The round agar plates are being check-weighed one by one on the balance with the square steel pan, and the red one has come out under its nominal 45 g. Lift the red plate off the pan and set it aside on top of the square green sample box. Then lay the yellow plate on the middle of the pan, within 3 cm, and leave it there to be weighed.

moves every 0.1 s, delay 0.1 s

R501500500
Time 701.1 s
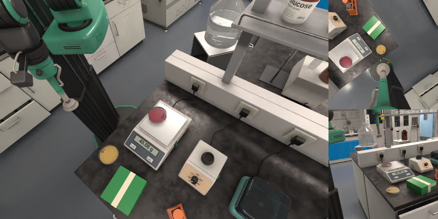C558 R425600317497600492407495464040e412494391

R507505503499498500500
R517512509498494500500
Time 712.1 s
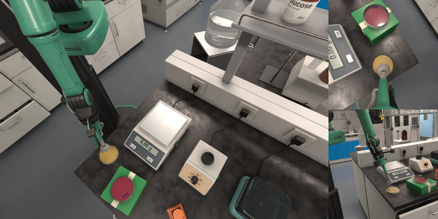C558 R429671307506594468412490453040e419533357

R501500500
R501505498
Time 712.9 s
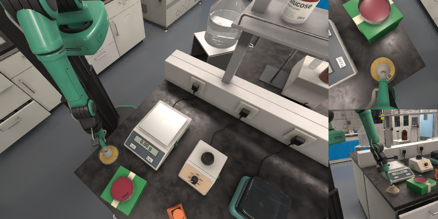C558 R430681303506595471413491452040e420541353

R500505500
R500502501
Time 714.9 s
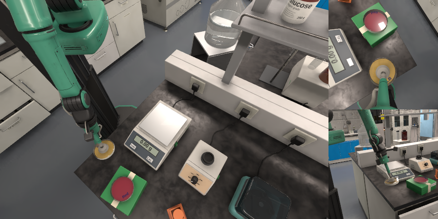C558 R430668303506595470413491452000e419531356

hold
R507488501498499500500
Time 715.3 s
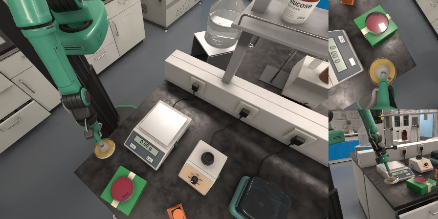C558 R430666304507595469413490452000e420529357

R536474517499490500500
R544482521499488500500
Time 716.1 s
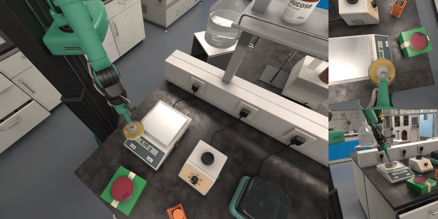C558 R466654321517595474437490423000e434519367

R550501524500487501500
R545503522500488500500
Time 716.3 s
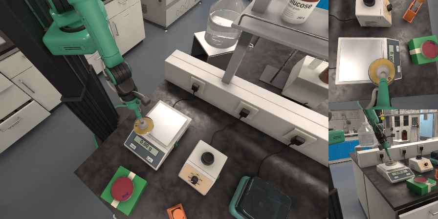C558 R474654325518595476444490418000e439519370

R539506520500489500500
R532510516501491500500
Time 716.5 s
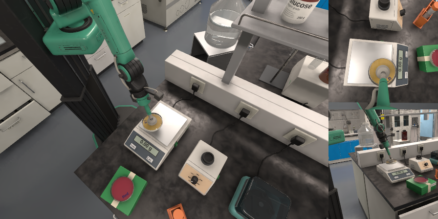C558 R485655330520596478453490412000e443521372

R526514512501493500500
R517517507
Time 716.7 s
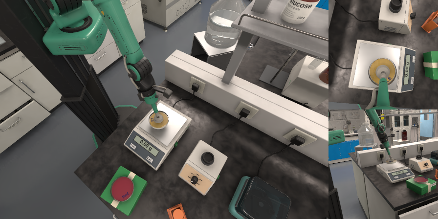C558 R492657334520596481459491409000e447523373

R510518503500498499500
R504515501
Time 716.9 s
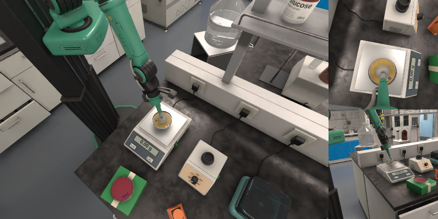C558 R495661335520596482461491409000e451526373

R502511499
R501506499e517492484
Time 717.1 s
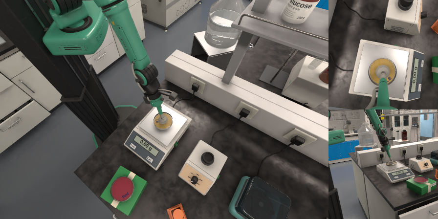C558 R495664335520596482461491408000e452528372

R500503499
Re515489485
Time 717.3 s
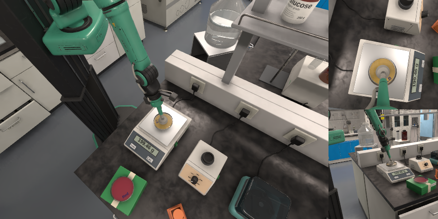C558 R495664335520596482461491408000e452529371

Re515489485
hold
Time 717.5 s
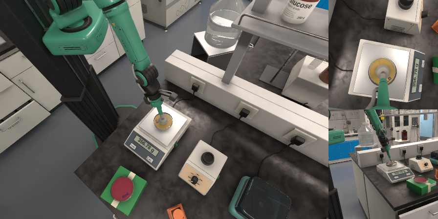C558 R495664335520596482461491408000e452529371

hold
R500503499500500499530
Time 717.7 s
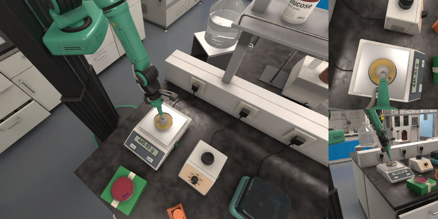C558 R495664335520596482461491408000e452529371

hold
hold
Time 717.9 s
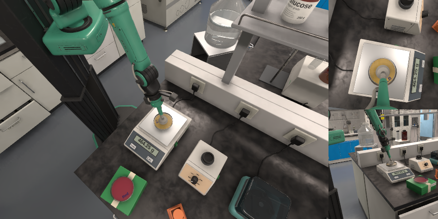C558 R495664335520596483461492408000e453529371

hold
R499498500
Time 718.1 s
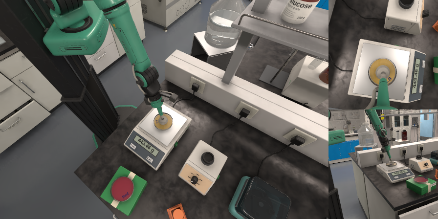C558 R496665335520596483462492408040e452529371

R495486503499500499500
R492472506498500498500
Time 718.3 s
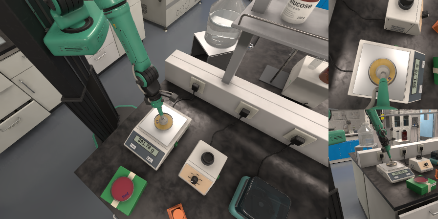C558 R495664335521596483461492408040e452529371

R490459508498500498500
R489451508498500498500
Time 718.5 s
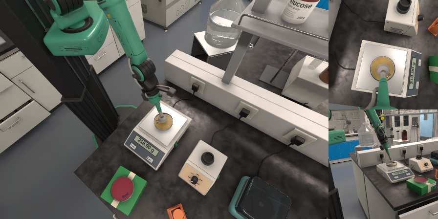C558 R494659336522596481461491408040e450524374

R490452508498500497500
R490459507
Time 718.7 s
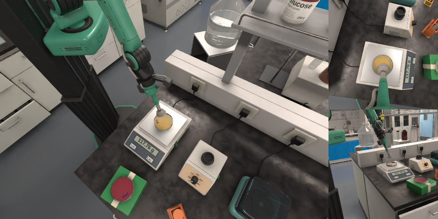C558 R492649338523595480461490408040e444515378

R492469505499500499500
R495478503
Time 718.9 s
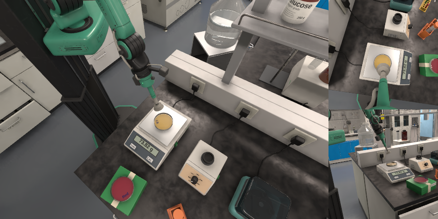C558 R490640340525594478461490408040e439509383

R498488502
hold
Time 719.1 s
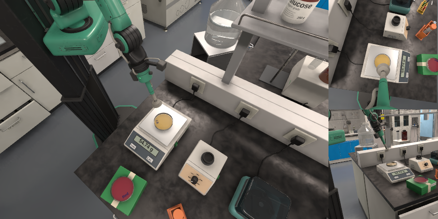C558 R489634341526594478461489409040e436505385

hold
hold
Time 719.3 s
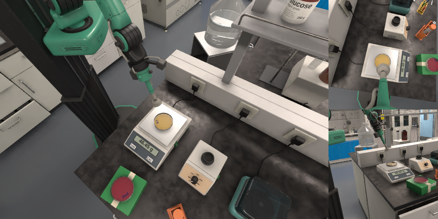C558 R489634341526594478461489409040e435505386

hold
hold
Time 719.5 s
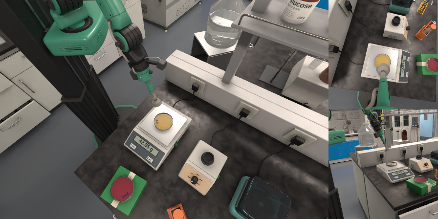C558 R489634341526594478461489409040e435505386

R499500500
R499499500
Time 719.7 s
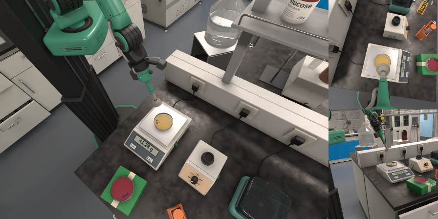C558 R489634341526594478461489409040e435505386

R499499500
hold
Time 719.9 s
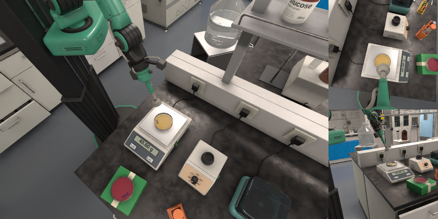C558 R488634341526594478461489409040e435505386

hold
hold
